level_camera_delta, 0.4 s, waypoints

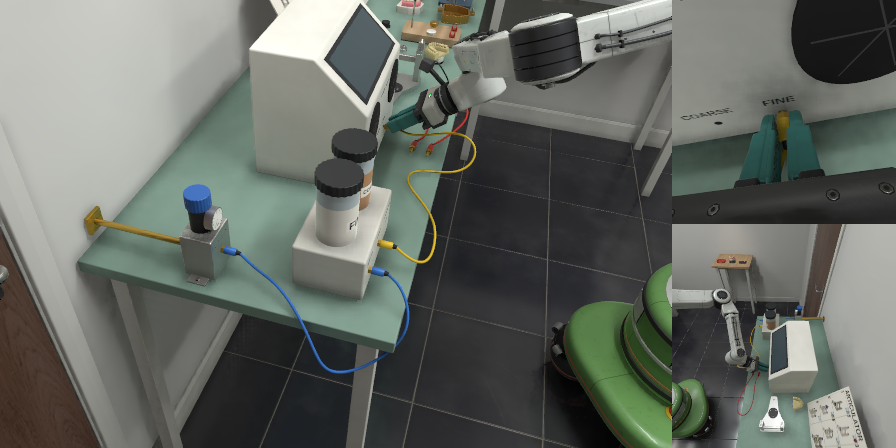R 168 723 1160, -76 62 22, 27 0 96, 13. Base. Camera 1644, 3 67 74, 100 -4 0

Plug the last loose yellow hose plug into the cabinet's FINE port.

R492500502500500503487 B500500500
